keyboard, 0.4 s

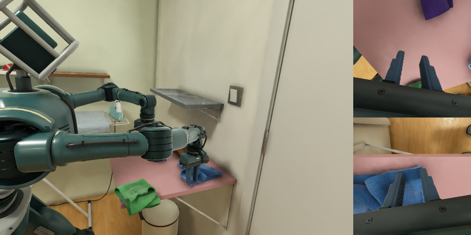R 95 463 750, 1 100 -1, -80 0 -59, 28. L -117 375 877, 0 100 0, 96 0 -28, 28. Base. Camera 490, 2 26 97, 100 -7 0

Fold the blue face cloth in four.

R> f1 w2 e2
